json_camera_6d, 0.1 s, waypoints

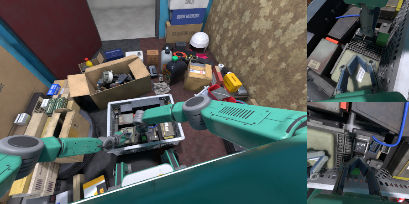R -71 211 865, 0 55 84, 99 -12 8, 0. L -156 225 857, 50 -1 87, 69 62 -39, 0. Base. Head -15 57. Camera 1027, 0 -54 -84
{"right": {"position": [-0.071, 0.211, 0.865], "rotation": [-0.143, -0.826, 0.545, 0.990, -0.119, 0.078], "gripper": 0.000}, "left": {"position": [-0.156, 0.225, 0.857], "rotation": [0.533, -0.787, -0.313, 0.685, 0.617, -0.387], "gripper": 0.000}, "base": [0.000, 0.000, 0.000], "head": [-0.257, 0.999]}

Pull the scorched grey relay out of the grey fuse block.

{"right": {"position": [-0.071, 0.214, 0.866], "rotation": [-0.140, -0.819, 0.556, 0.990, -0.116, 0.079], "gripper": 0.000}, "left": {"position": [-0.157, 0.239, 0.865], "rotation": [0.543, -0.788, -0.290, 0.683, 0.616, -0.392], "gripper": 0.000}, "base": [0.000, 0.000, 0.000], "head": [-0.257, 1.004]}
